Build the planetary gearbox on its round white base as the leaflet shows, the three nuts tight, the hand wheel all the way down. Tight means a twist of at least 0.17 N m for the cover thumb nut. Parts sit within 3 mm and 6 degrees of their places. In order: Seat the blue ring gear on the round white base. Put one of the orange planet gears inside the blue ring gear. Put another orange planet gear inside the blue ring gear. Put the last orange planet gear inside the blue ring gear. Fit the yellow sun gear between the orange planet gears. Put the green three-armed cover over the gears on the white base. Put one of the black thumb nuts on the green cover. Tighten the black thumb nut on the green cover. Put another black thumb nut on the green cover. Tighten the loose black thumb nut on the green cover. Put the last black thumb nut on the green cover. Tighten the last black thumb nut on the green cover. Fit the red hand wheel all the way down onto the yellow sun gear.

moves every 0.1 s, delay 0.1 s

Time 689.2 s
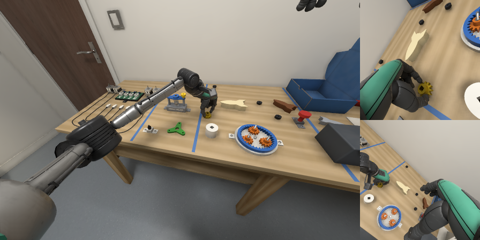C541 R556496314500600500509500600096t515488623i521606624m504606625r487607622l472604602e603498241 L525585362500600500418500442016t515475624i515431625m506457574r490460566l479461560e437554302

Lt500497500i500504500
Lt500497500i500504500
Lt500497500i500504500
Lt500496500i500505500
Lt500497499i500503499l500500499
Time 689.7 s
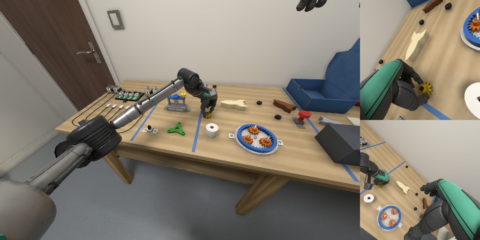C541 R556496314500600500509500600096t515488623i521606624m504606625r487607622l472604602e603498241 L525585362500600500418500442011t515472624i515435626m506457574r490460566l479461560e437554302

Lt500493498i501507498m500500498r500500498l500500498
L500498500t501489497i502510497m500500497r500500497l500500497
L500491500m500500497
L501482498i501511497m500500497r500500497l501500497
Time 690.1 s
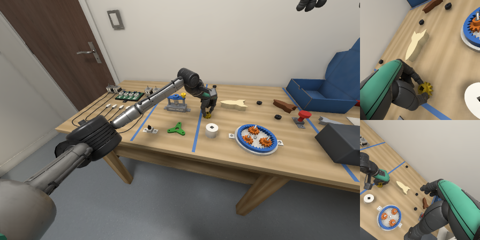C541 R556496314500600500509500600096t515488623i521606624m504606625r487607622l472604602e603498241 L525585362500600500418500442009t515471624i516436625m506457573r490460564l479461558e437554302

L508472492500499500500m500500497r500500497e502487504
L515466485500498500500t501489497m500500497l501499498
L524467477500496500500m500500497r500500497l500500498
L531473469500496500500
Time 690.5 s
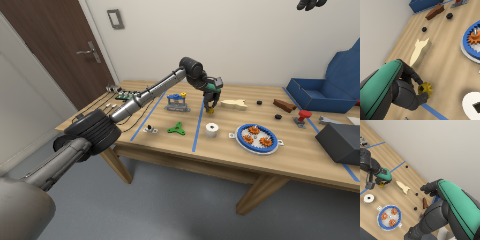C541 R556496314500600500509500600096t515488623i521606624m504606625r487607622l472604602e603498241 L528574359500600500419500441009t515470624i515437625m506456569r491460561l479460555e439549303

L535480465500495500500m500500497r500499497l500500498
L536486464500495500500
L537490463500495500500m500500497l500499498
L537494462500495500500m500499498r499499499e527493498
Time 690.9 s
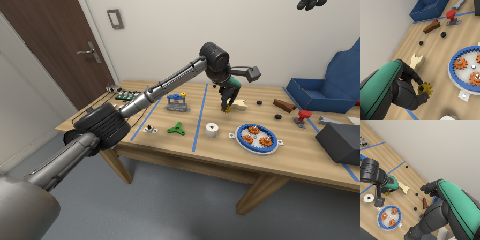C541 R556495314500600500509500600096t515488623i521606624m504606625r487607622l472604602e603498241 L542565345500600500424500436009t516470624i515437625m507456565r491459558l479460553e447546304

L537498462500496500500
L535500464500496500500
L530506470500497500500t500489497m500499499r500499499l500499499
L523510477500498500500
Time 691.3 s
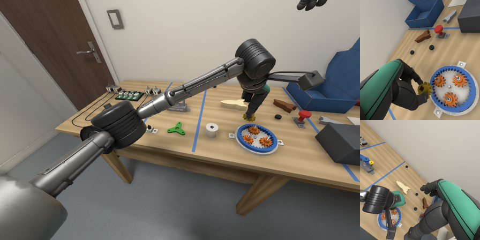C541 R556495314500600500509500600096t515488623i521606624m504606625r487607622l472604602e603498241 L557564329500600500428500431009t516470624i515437625m507455563r490459557l479459551e460544302

L513512487
L504511495
L500507499
L499502500
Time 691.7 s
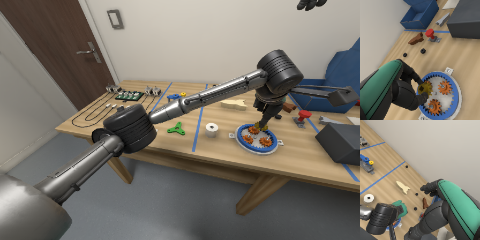C541 R556496314500600500509500600096t515488623i521606624m504606625r487607622l472604602e602498241 L564568323499600500429499429010t515470624i515436625m507455563r490458556l478458551e465545300

hold
hold
L500500500500497499500
L501502500501496499500
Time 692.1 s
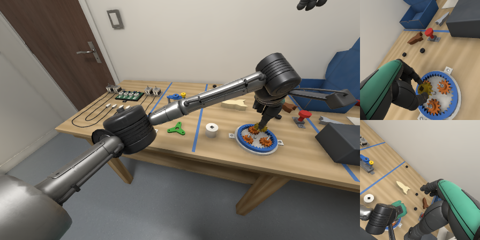C541 R556495314500600500509500600096t515488623i521606624m504606625r487607622l472604602e603498241 L564569323500600500430500429010t515470624i515436625m507455563r490458556l478458551e464546300

L501506500
L500510499500499500500
L499514500
L500516500
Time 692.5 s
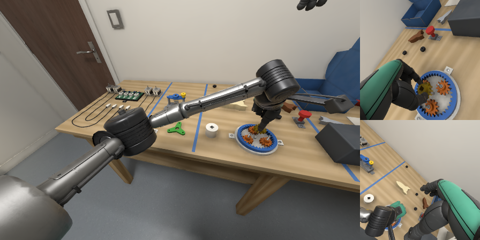C541 R556496314500600500509500600096t515488623i521606624m504606625r487607622l472604602e603498241 L564572323500600500432500426010t515470624i515436625m507455563r490458556l478458551e464547300

L500515500e497504500
L500512499
L500508499
L500504499
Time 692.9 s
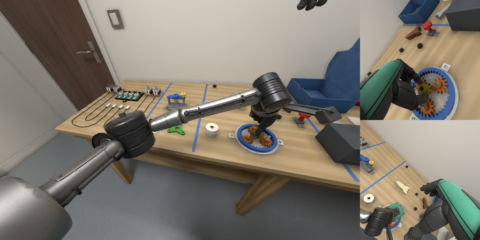C541 R556495314500600500509500600096t515488623i521606624m504606625r487607622l472604602e603498241 L564578323500600500432500426010t515470624i515436625m507455563r490458556l478458551e463549300

hold
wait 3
L500500501
L500502501501501500500
L500506500
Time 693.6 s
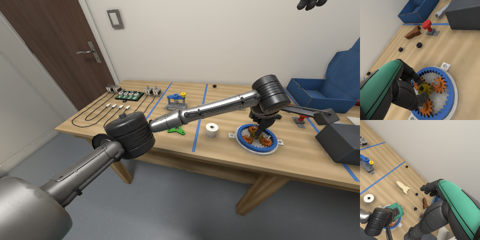C541 R556495314500600500509500600096t515488623i521606624m504606625r487607622l472604602e603498241 L564579323500600500432501426010t515470624i515436625m507455563r490458556l478458551e463550299

L499510500
L499508500
L500504500
hold
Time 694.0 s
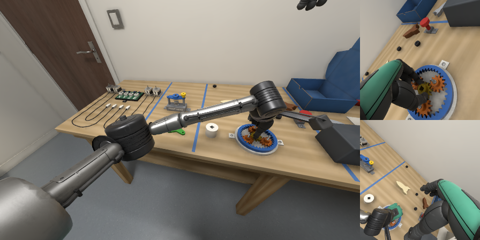C541 R556495314500600500509500600096t515488623i521606624m504606625r487607622l472604602e603498241 L564582323500600501432501427010t515470624i515437625m507455563r490458556l478458551e463552299

hold
hold
Lt501495499i501506499
Lt500501500i500501500
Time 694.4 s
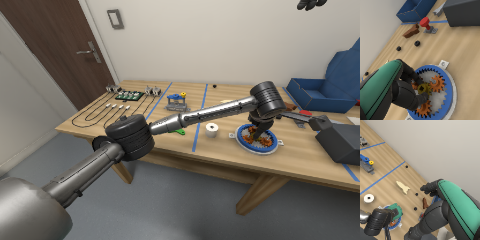C541 R556495314500600500509500600096t515488623i521606624m504606625r487607622l472604602e603498241 L564582323500600501432501427010t515470624i515436625m507455563r490458556l478458551e463552299

Li500499500
Lt500501500i500498500
Lt500501500i500498500
Lt500502500i500497500
Lt500504500i500497500
Lt500503500i500497500m500500501r500500501l500500501
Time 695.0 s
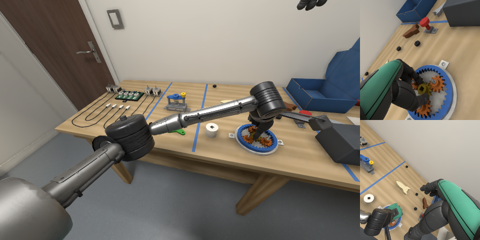C541 R556495314500600500509500600096t515488623i521606624m504606625r487607622l472604602e603498241 L564582323500600501432501427014t515473624i515433626m507455563r490458556l478458551e463552299

Lm500501505r500500503l500501504
Lm500502507r500501504l501503504
L499495499m500502508r500502507l500501504
L499486499m500501504r500501505
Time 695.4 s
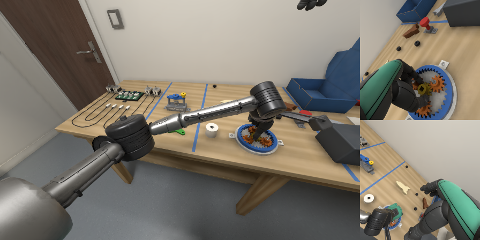C541 R556495314500600500509500600096t515488623i521606624m504606625r487607622l472604602e603498241 L564582323500600501432501427018t515476624i515431626m507456567r490458559l478460554e463552299

L497478501500499500500m500501503l500500502
L491473503500498500500m500500502r500500502
L479475506500496500500r500500502l500500502
L464483509500494500500m500499502l500500502
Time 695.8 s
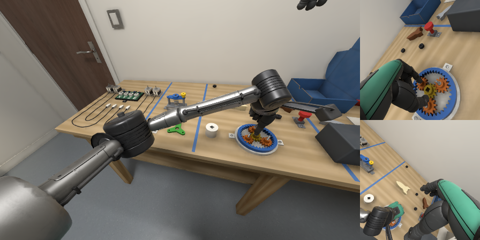C541 R556495314500600500509500600096t515488623i521606624m504606625r487607622l472604602e602498241 L562575324501600501433501426017t515476624i515430626m507458572r490459564l478460557e462549300

L454490512500493500500r500500501e462499508
L449494514500491500500l501500501
L448496514500490500500l501500501
L448498514499489500500
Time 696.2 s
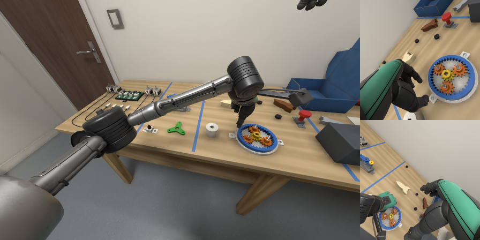C541 R556495314500600500509500600096t515488623i521606624m504606625r487607622l472604602e603498241 L545569329501600502441502419018t515476624i515430626m507457574r490460566l478460559e448548303

L447499514499489501500
L447500514499489501500e459500495
L447501514500489501500e459499493
L448501514500489500500e459500490
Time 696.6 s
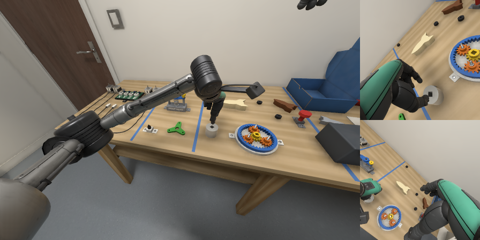C541 R556495314500600500509500600096t515488623i521606624m504606625r487607622l472604602e603498241 L522569335501600501454502411018t515476624i515430626m507457574r490460566l479460559e430550302

L449503513500490500500e461501488
L449505513500491501500e462500485
L455508512499492501500e466500485
L464511509499494500500
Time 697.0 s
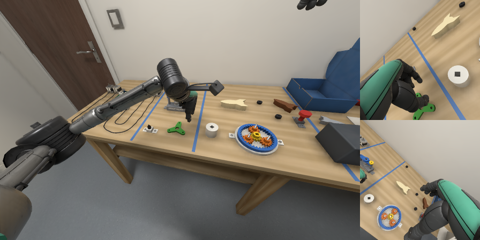C541 R556495314500600500509500600096t515488623i521606624m504606625r487607622l472604602e603498241 L500570341501600502468502405018t515476624i515430626m507457574r490460566l479460559e413550297

L477514506500496500500
L490513503
L498510500
L500505499
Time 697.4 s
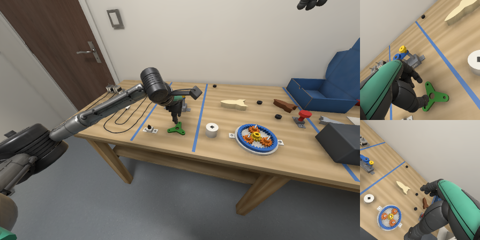C541 R556495314500600500509500600096t515488623i521606624m504606625r487607622l472604602e603498241 L490575344501600502474502403018t515476624i515430626m507457574r490460566l479460559e405551292

hold
hold
hold
L499499499500504500500t500505500i500495499
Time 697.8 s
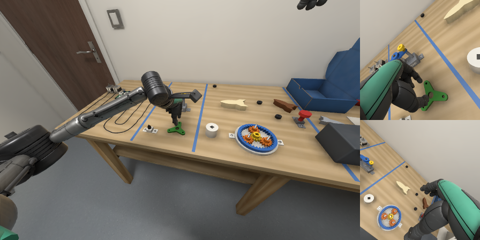C541 R556495314500600500509500600096t515488623i521606624m504606625r487607622l472604602e603498241 L490577344501600502474502403018t515476624i515430626m507457574r490460566l479460559e404551292

L498499498500509500500t500511500i500489499
L496498497500517500500t500516500i500484500
L495496496500523500500t500517500i500484500
L495495496500528500500
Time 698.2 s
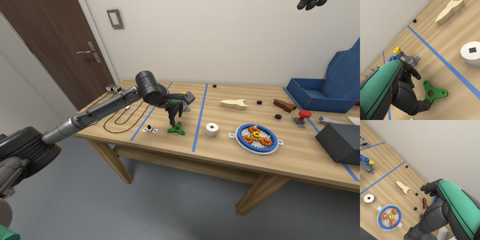C541 R556495314500600500509500600096t515488623i521606624m504606625r487607622l472604602e603498241 L488576343500600502457502410037t515488624i515417625m507457574r490460566l479460559e401551290

L495495496499531500500i500495500
L495495496499532500500
L495495496500531500500
L494496496500529499500
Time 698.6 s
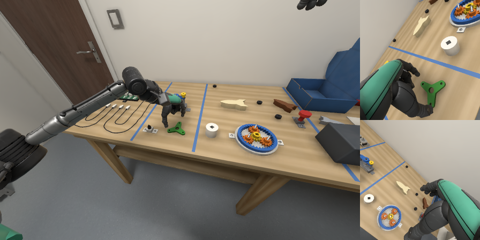C541 R556495314500600500509500600096t515488623i521606624m504606625r487607622l472604602e603498241 L487574341501600501422501437050t515497624i515409625m507457574r490460566l479460559e396549287

L495497496500527499500
L496499496500523500500
L497503497500518501500
L498507498500510500500
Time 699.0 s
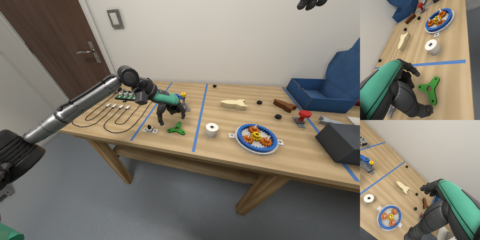C541 R556495314500600500509500600096t515488623i521606624m504606625r487607622l472604602e603498241 L485573339502600501405502469050t515497624i515409625m507457574r490460566l479460559e395549286

L499509499
L499507500
hold
hold
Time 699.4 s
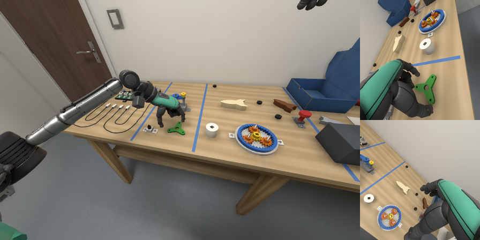C541 R556495314500600500509500600096t515488623i521606624m504606625r487607622l472604602e603498241 L484576339502600501403502475050t515497624i515409625m507457574r490460566l479460559e395550286

hold
L500505503e501498501
L500512505499501501500
L500519505
L500523503500501500500
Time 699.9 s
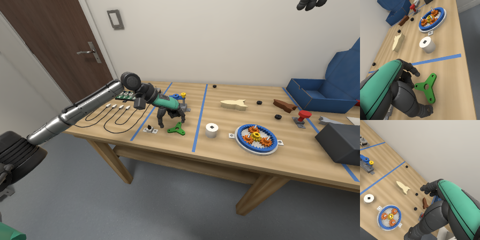C541 R556496314500600500509500600096t515488623i521606624m504606625r487607622l472604602e603498241 L484579341501600500403501475050t515497624i515409625m507457574r490460566l479460559e396550286

L500521501
L500515499
L500507499
hold
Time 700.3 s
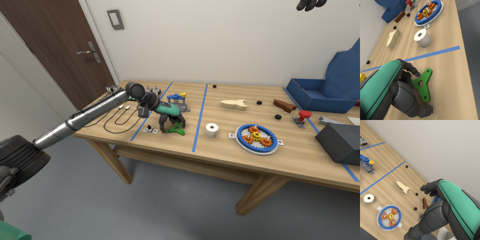C541 R556496314500600500509500600096t515488623i521606624m504606625r487607622l472604602e603498241 L484587341501600500403501476050t515497624i515409625m507457574r490460566l479460559e396553285

hold
L500501500
Lt501496500i500503500
L500501501t501494500i500505500
hold
L500500501t500494500i500506500
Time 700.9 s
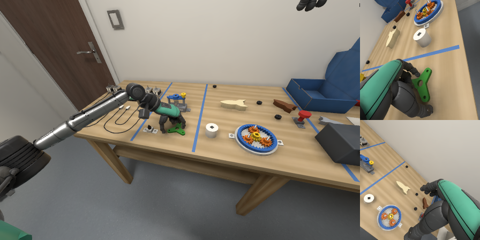C541 R556496314500600500509500600096t515488623i521606624m504606625r487607622l472604602e603498241 L484588342501600500403501476048t515496624i515411625m507457574r490460566l479460559e396553286

Lt500494500i500506500
Lt500494500
Lt500495500i500505500
Lt500495500i500505500
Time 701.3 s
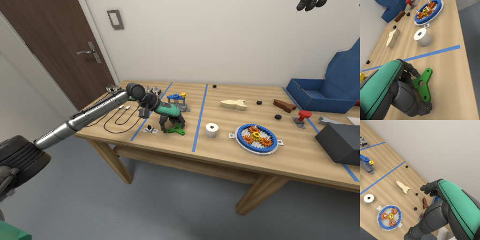C541 R556496314500600500509500600096t515488623i521606624m504606625r487607622l472604602e603498241 L484588342501600500403501476040t515491624i515416625m507457574r490460566l479460559e396553286

Lt500497500i500503500
Lt500494500i500506500m500500498r500500498l500500498
Li501506500m500500497r500500497
Lt500493500m500500497l500500497
L500500500i501506500m500500497r500500497
L500494500500501500500m500500497r500500497l500500498
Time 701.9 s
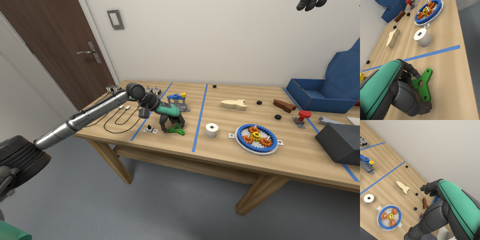C541 R556496314500600500509500600096t515488623i521606624m504606625r487607622l472604602e603498241 L484588342501600500403501476038t515490624i515418625m507457571r490460563l479460557e396553286

L500486500500503500500m500500497l500499498
L500478500500511500500
L499475500500521500500m500499498r500499498l500499498
L498474501500527501500
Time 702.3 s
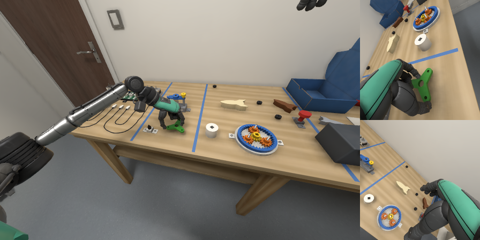C541 R556496314500600500509500600096t515488623i521606624m504606625r487607622l472604602e603498241 L484581342501600500401501487038t515490624i515418625m507457568r490460560l478459554e398552287

L498475502500530501500
L498477502499531501500
L497479502499530500500
L496480502500528500500
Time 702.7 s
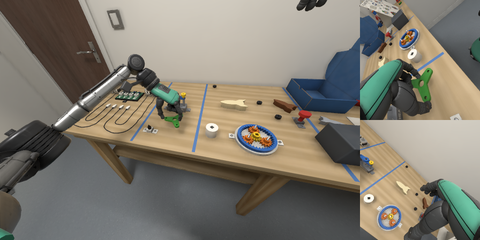C541 R556496314500600500509500600096t515488623i521606624m504606625r487607622l472604602e603498241 L483571342500600500405501531038t515490624i515418625m507456567r490459559l478459553e407549294

L496481502500526501500e522485514
L496484502500522501500
L496487502500517501500
L496492502500512500500
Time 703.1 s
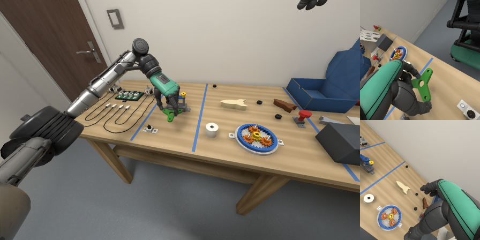C541 R556495314500600500509500600096t515488623i521606624m504606625r487607622l472604602e602498241 L481564343500600500421500562038t515490624i515418625m507456567r490459559l478459553e416544300

L496496502500507500500t502494500e505492503
L498498501500503501500e501493501
hold
L500500499500500500500
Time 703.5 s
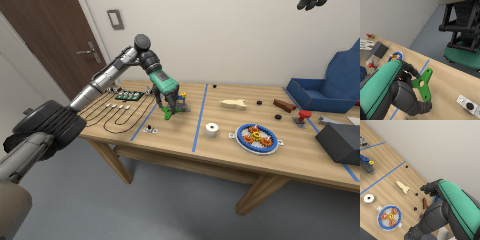C541 R556495314500600500509500600096t515488623i521606624m504606625r487607622l472604602e603498241 L480562344500600500428500569038t516490624i515418625m507456567r490459559l478459553e419541301

hold
L500500500
B500502495
B500505485
B501509474
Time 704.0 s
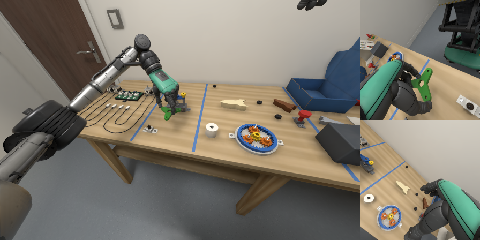C541 R556495314500600500509500600096t515488623i521606624m504606625r487607622l472604602e602498241 L480562344500600500428500569038t516490624i515418625m507456567r490459559l478459553e419541301

Lt499494500 B501513464
B501517454
B501520445
B502523438
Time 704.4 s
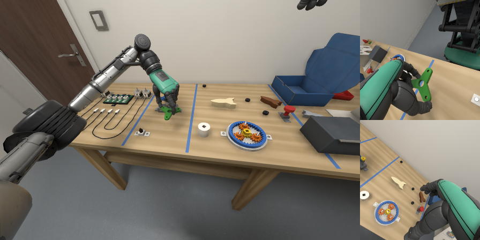C541 R556495314500600500509500600096t515488623i521606624m504606625r487607622l472604602e602498241 L480562344500600500428500569038t516490625i515418625m507456567r490459559l478459553e419541301

B502525431
B503526426
B503528422
B503529420
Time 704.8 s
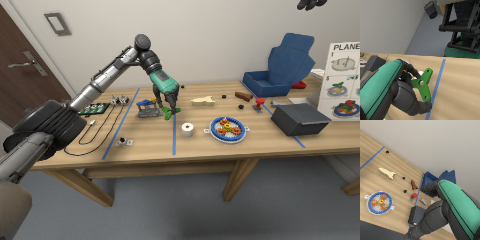C541 R556495314500600500509500600096t515488623i521606624m504606625r487607622l472604602e603498241 L480562344500600500428500569038t515490625i515418625m507456567r490459559l478459553e419541301

B503529418
B503529419
B503528421
B503527425
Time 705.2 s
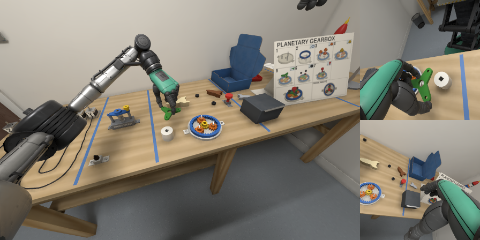C541 R556495314500600500509500600096t515488623i521606624m504606625r487607622l472604602e603498241 L480562344500600500428500569038t515490625i515418625m507456567r490459559l478459553e419541301

B503525429
B502523435
B501520443
B501517452
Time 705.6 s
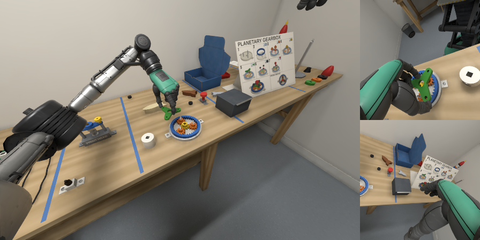C541 R556495314500600500509500600096t515488623i521606624m504606625r487607622l472604602e603498241 L480562344500600500428500569038t515490625i515418625m507456567r490459559l478459553e419541301

B501514461
B501510471
B500506482
hold
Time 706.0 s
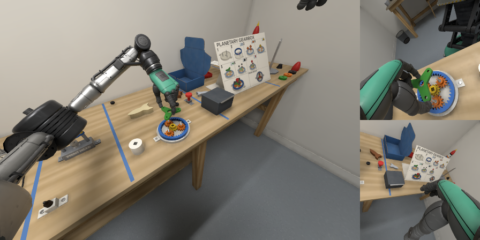C541 R556495314500600500509500600096t515488623i521606624m504606625r487607622l472604602e603498241 L480562344500600500428500569038t515490625i515418625m507456567r490459559l478459553e419541301

hold
hold
hold
hold
